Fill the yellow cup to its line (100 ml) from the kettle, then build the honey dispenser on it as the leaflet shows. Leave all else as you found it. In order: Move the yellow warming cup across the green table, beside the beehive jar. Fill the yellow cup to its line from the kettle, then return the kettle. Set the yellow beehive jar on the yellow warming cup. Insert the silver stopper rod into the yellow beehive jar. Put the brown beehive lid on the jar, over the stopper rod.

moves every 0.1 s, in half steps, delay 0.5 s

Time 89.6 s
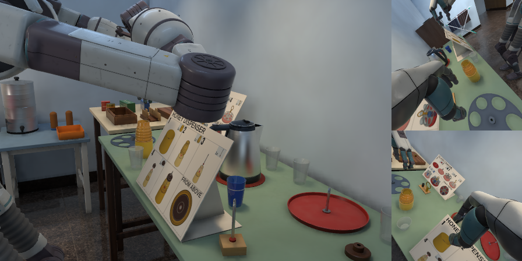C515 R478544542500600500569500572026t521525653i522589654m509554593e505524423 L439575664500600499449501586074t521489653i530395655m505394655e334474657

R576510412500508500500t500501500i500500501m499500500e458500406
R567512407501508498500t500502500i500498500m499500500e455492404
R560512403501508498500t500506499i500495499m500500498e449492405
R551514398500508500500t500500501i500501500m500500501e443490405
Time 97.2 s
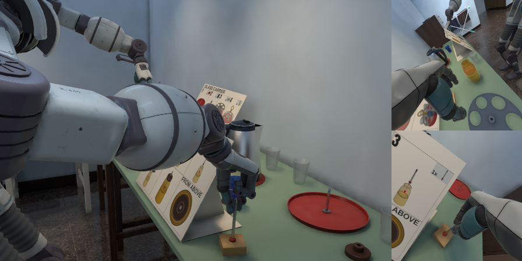C515 R528600444500600500589500546000t521546653i524570654m508555580e446518337 L439575664500600500449500586074t521489653i530395655m505394655e334474657

R501440498
R503436500
R504428501
R505412504
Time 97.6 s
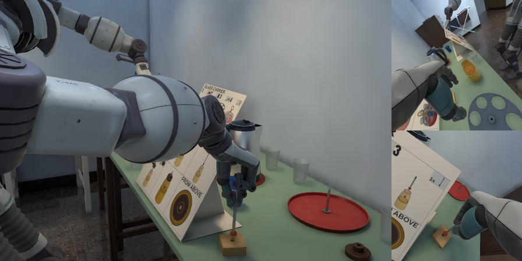C515 R528595444500600501589500546000t521546653i524570654m508555580e446516336 L439575664500600500449500586074t521489653i530395655m505394655e334474657

R505396504
R506386502e506472499
R508384503t502508498i501493498
R508382506t502509497i501491497m500500499
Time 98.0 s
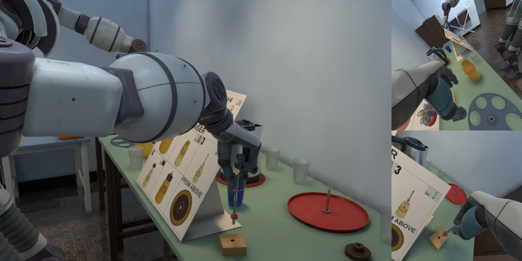C515 R528582444500600500589500546000t521546653i524570654m508556580e445512335 L439575664500600500449500586074t521489653i530395655m505394655e334474657

R506386509t502508498i501493498
R504388521t502509497i502491497
R503394537499498502500t502510497i502490497
R498410563499492502500t502512496i502488496e573506547
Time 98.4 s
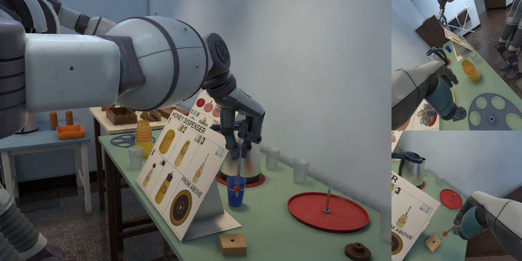C515 R529562445500600501589500546000t521546653i524570654m508556580e445507335 L439575664500600500449500586074t521489653i530395655m505394655e334474657

R494428585499486502500t502513496i501487496
R488452603500484500500t502511497i501490497
R485470611500484500500t502506498i501494498
R482480614500484500500t502505498i501495498
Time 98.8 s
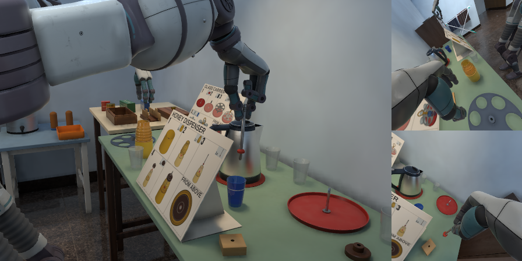C515 R530538447500600501589499546000t522547653i525570655m509556579e450505337 L439575664500600500449500586074t521489653i530395655m505394655e334474657

R482484614500484500500e581510585
R478488613500486500500m500500501e574506588
R475490614500486500500t502506499e571504593
R471494613500486500500e565506593
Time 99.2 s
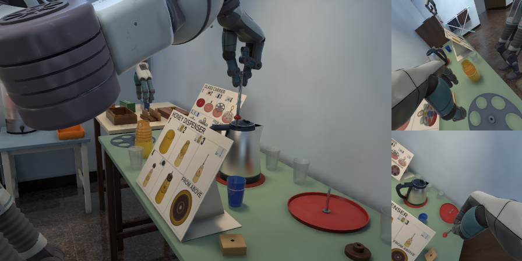C515 R529523463500600501585500553000t521547653i524569655m509556579e466507348 L439575664500600500449500586074t521489653i530395655m505394655e334474657

R468498610501484498500e558506593
R463498610501484498500e551504593
R460500607501484498500e547502595
R456504607500486500500e542504594
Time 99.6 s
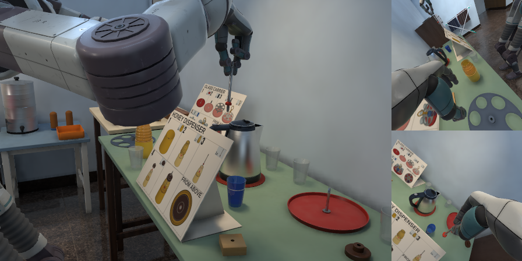C515 R526520486499600500578500562000t522546653i525569655m509556579e483510366 L439575664500600500449500586074t521489653i530395655m505394655e334474657

R454506605500486500500e537506597
R453504607503486500500e531502598
R453506607503486500500e529502599
R454508605501486498500e525502601
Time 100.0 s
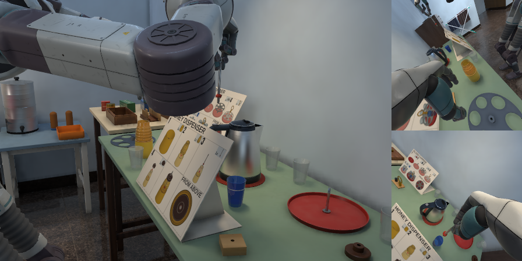C515 R519519509500600500571500570000t522546653i525570655m509556580e496511386 L439575664500600500449500586074t521489653i530395655m505394655e334474657

R451506606501486498500t501508498i501493498e519500602
R450508605502486501500t501509497i501491497m500500499
R446512602502484501500t502510497i502490497
R441514599501486498500t502511496i502488496
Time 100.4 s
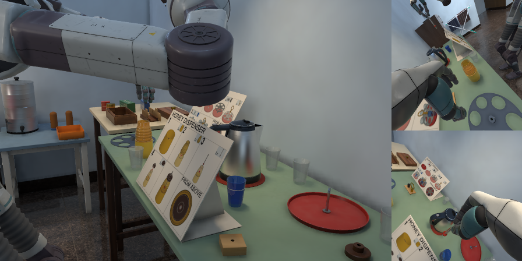C515 R510520531500600500564500577000t522546653i525570655m509556580e504511406 L439575664500600500449500586074t521489653i530395655m505394655e334474657

R437518595501488498500t502513496i502487496
R435520591503490500500e496502592
R430524587502492501500
R428526583501492498500
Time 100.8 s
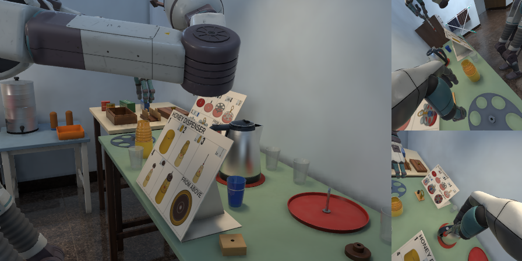C515 R500521553500600500556500583000t522547653i525570655m509556579e508511428 L439575664500600500449500586074t521489653i530395655m505394655e334474657

R422532581501492498500
R421532579503494500500
R420532577502494501500
R419532575501494498500e475508584
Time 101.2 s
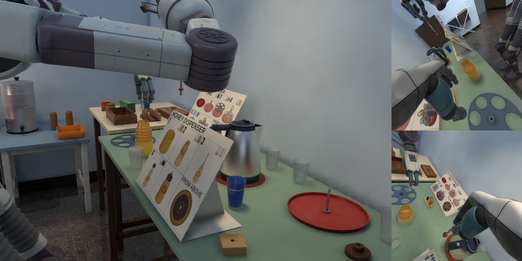C515 R488525573499600500548500588000t521547653i525569655m509556579e508512448 L439575664500600500449500586074t521489653i530395655m505394655e334474657

R419534575501492498500e471506583
R425536571503492500500e476486572
R431540566502492501500e484450558
R446542552e491426543
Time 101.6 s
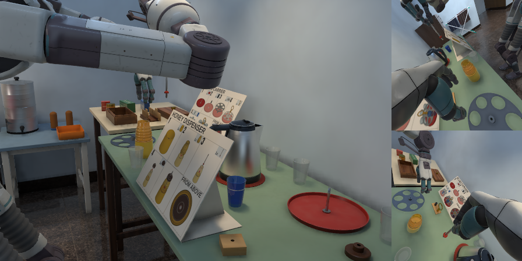C515 R473531590500600500543500590000t521547653i525569655m509556579e505514467 L439575664500600500449500586074t521489653i530395655m505394655e334474657

R459544539503496500500e492426531
R472556527e494452521
R482560517e494492515
R494554508e495520506
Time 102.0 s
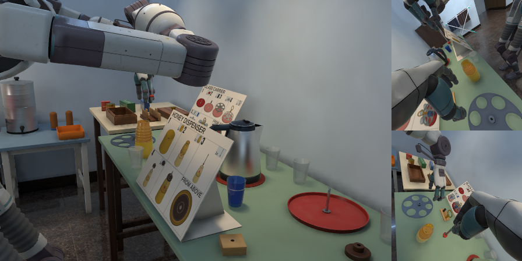C515 R456538606500600500539500592000t521547653i525569655m509556579e500514485 L439575664500600500449500586074t521489653i530395655m505394655e334474657

R499544502e497524500
R503526500t503508498i501492497e500514497
Rt503504499i501495498e500506500
Rt503505498
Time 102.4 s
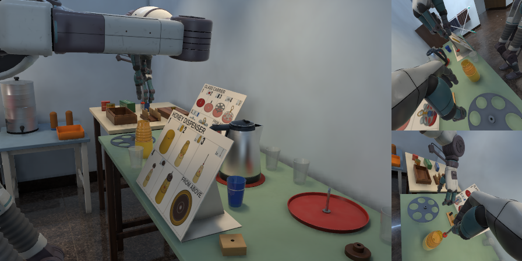C515 R447548615500600500536500593000t521547653i525569655m509556579e498501493 L439575664500600500449500586074t521489653i530395655m505394655e334474657

hold
R501502498t501506498m500500501
R504516495504500501500
R506532495508500499500
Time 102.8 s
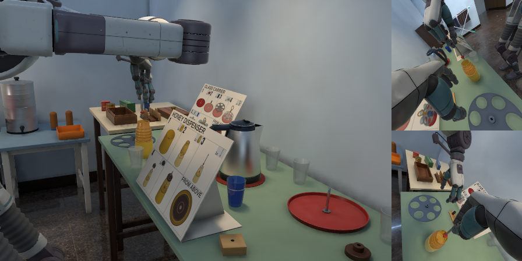C515 R446557617500600501536499593000t521547653i525569655m509556579e497504493 L439575664500600500449500586074t521489653i530395655m505394655e334474657

R506548495508500499500
R504556498
R502564501e492572491
R502562501e488580493
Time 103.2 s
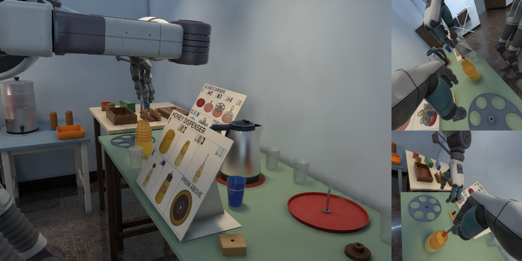C515 R446557617500600501536499593000t523546653i525569655m509556579e497504493 L439575664500600500449500586074t521489653i530395655m505394655e334474657

R500554500e489560494
R500538500e492528497
R498520499e496512499
R498508499e500506500
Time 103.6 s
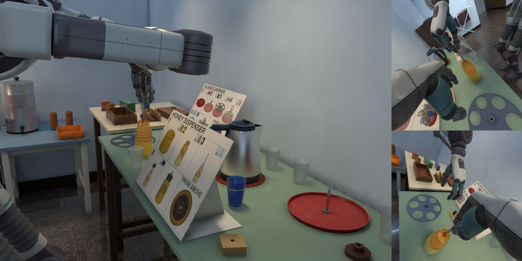C515 R447566616500600506536495593000t522546653i525569655m509556580e498512490 L439575664500600500449500586074t521489653i530395655m505394655e334474657

Re500502500
hold
hold
hold
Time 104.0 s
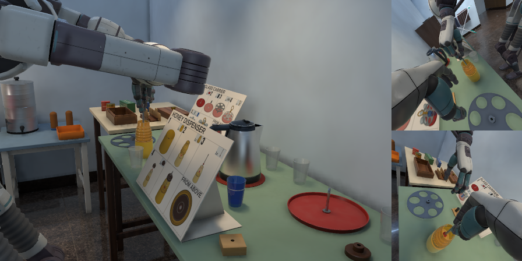C515 R447577616500600505536495593000t522546653i525569655m509556580e496524489 L439575664500600500449500586074t521489653i530395655m505394655e334474657

R500504500e497514500
R500508500e494528498
R500512500e491536496
R500508500e491532496
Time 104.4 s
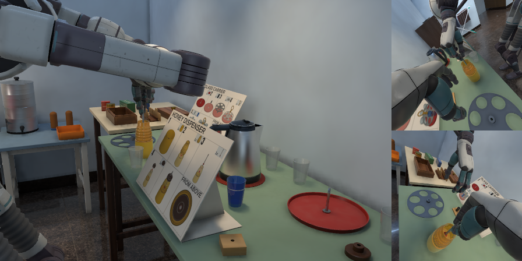C515 R447578616500600506536495593000t522546653i525569655m509556580e496524489 L439575664500600500449500586074t521489653i530395655m505394655e334474657

R500510500
R499512502
R499510502
R500510500
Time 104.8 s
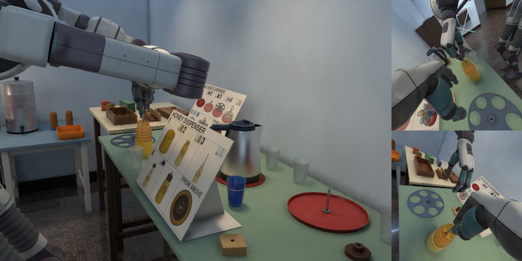C515 R447579616500600505536495593000t522546653i525569655m509556580e495527488 L439575664500600500449500586074t521489653i530395655m505394655e334474657

R500512500
R500512500
R500510500
R500510500
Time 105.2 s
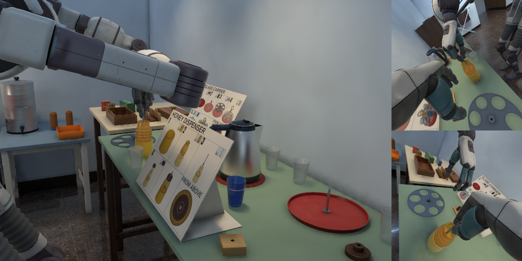C515 R447582616500600505536495593000t522546653i525569655m509556580e494532488 L439575664500600500449500586074t521489653i530395655m505394655e334474657

R500510500
R500510500
R500510500
R500500500
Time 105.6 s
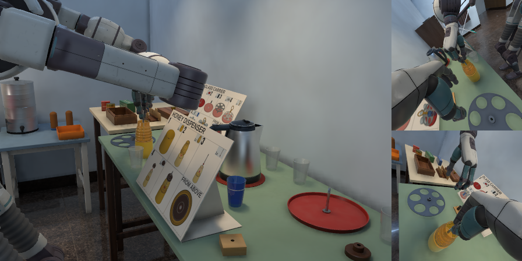C515 R447584616500600505536495593000t522546653i525569655m509556580e493533488 L439575664500600500449500586074t521489653i530395655m505394655e334474657

Rt501507498i501493498
Rt499505499i500496499m500500499
hold
hold
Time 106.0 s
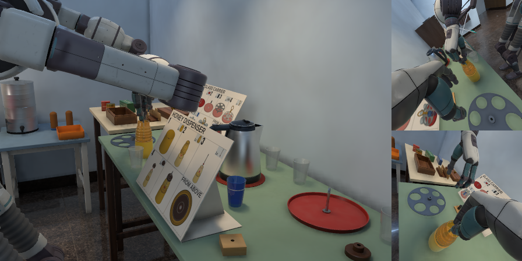C515 R447586616500600505536495593000t522546653i525569655m509556580e493534487 L439575664500600500449500586074t521489653i530395655m505394655e334474657

Rt500503499i501497499
hold
Rt500501499i500499499m500500501
Rt500496500i499505501m500499506
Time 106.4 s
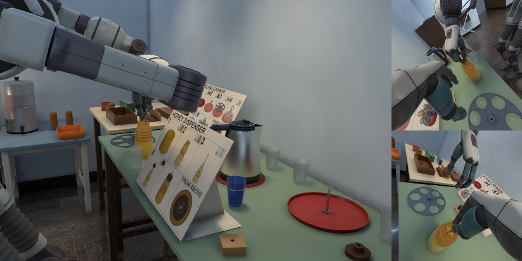C515 R447586616500600505536495593000t523550652i525565653m509556579e493535487 L439575664500600500449500586074t521489653i530395655m505394655e334474657

Rt500491501i499510501m500497509
Rt500490501i499510501m500499507
Ri499507501
Rt499498500m500500503
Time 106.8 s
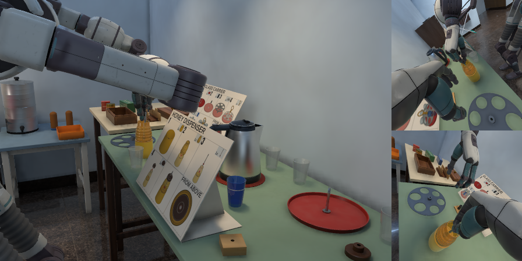C515 R447586616500600505536495593000t522551652i526565654m509556579e493535487 L439575664500600500449500586074t521489653i530395655m505394655e334474657

R500490500t500497500i499504500m500500503
R500474500t500494500i499506500
R500456500t500492501i499507500m500500503
R498442499t500494500m500500503
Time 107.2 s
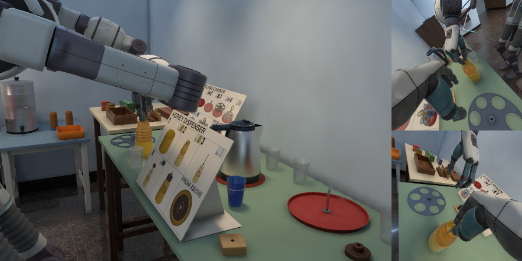C515 R447586616500600505536495593000t522543653i524574655m509553587e493535487 L439575664500600500449500586074t521489653i530395655m505394655e334474657

R500440500t500497500e510464507
R500452500e507466508
R500472500i500501500
R500486500
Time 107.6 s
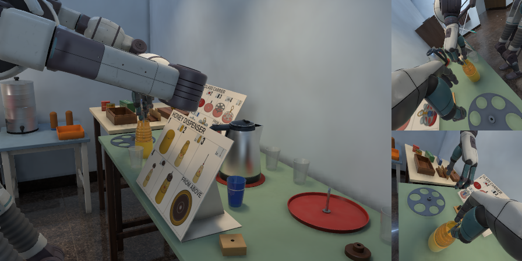C515 R447584616500600506536495593008t521538653i523579655m509554590e493534488 L439575664500600500449500586074t521489653i530395655m505394655e334474657

hold
hold
hold
Rt500498501i500503501m500500502
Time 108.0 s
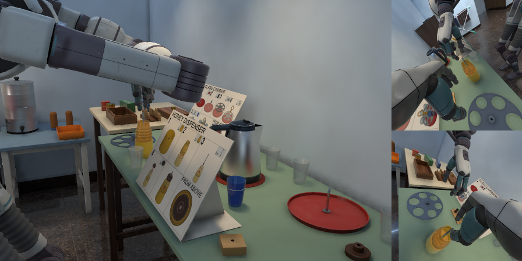C515 R447573616500600506536495593016t521532653i523584655m509554593e495528489 L439575664500600500449500586074t521489653i530395655m505394655e334474657

Rt500488502i500515502m499499513
Rt500472502i502529502m498516541
Rt501465500i502537498m497554556
Rt501467497i506529496m498566545
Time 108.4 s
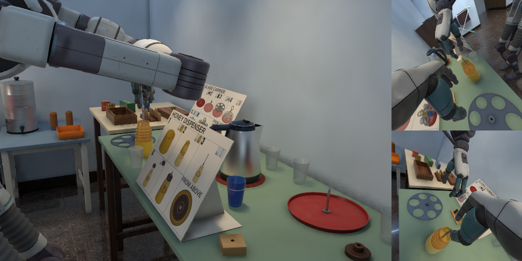C515 R447571616500600506536495593017t521532653i523585655m509554593e495527489 L439575664500600500449500586074t521489653i530395655m505394655e334474657

Rt500479496i506517496m499554520
Rm500527502
Rm500515500
Rt500498500i501500500
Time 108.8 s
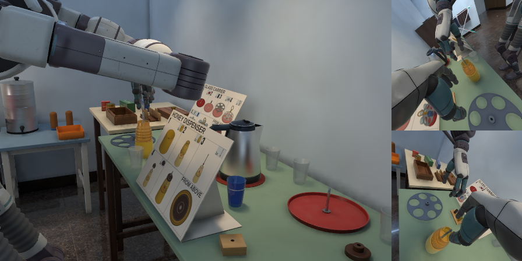C515 R447571616500600506536495593036t521521655i523600658m508554610e495527489 L439575664500600500449500586074t521489653i530395655m505394655e334474657

Ri500499500
hold
hold
Ri500501500
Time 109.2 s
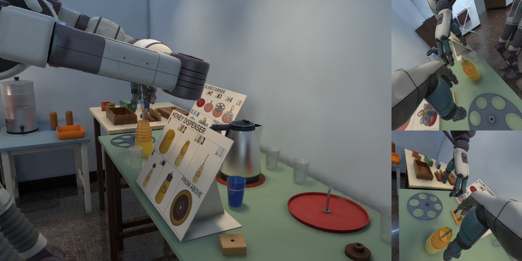C515 R447571616500600506536495593117t521488652i530630654m506621655e495527489 L439575664500600500449500586074t521489653i530395655m505394655e334474657

hold
hold
R518496493500504500500t500506502i500495502m500499500
R538488486500508500500t500510501i500492501m500495499
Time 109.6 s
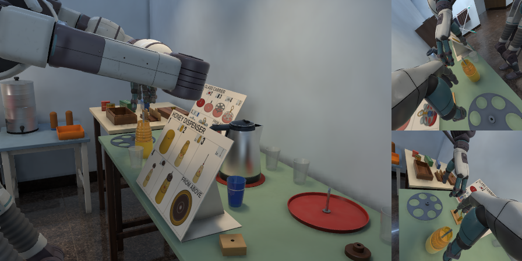C515 R447571616500600506536495593119t521486652i530629654m505630655e495527489 L439575664500600500449500586074t521489653i530395655m505394655e334474657

R565480473499512502500t500512501i500489501m500492500
R581474465499514502500t500512500i500490500m500490500e525482449
R598468459500518500500t500511500i500490500m500490500e529476442
R604466458500520500500t500511500i500490500m500489500e527476440
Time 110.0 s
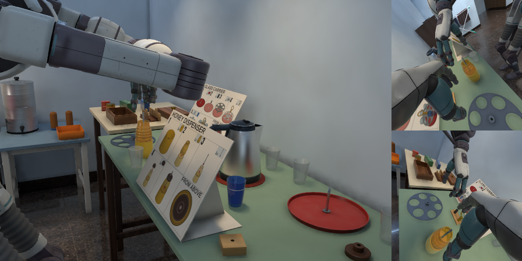C515 R447571616500600506536495593119t521486652i530630653m505630655e495527489 L439575664500600500449500586074t521489653i530395655m505394655e334474657

R605466456499520502500t500511500i500490500m500489500e525478439
R603468455499518502500t500511500i500489500m500489500e521478441
R603470452500518500500t500511500i500489500m500489500e520478440
R603470449500518500500t500510500i500489500m500489500e518478439
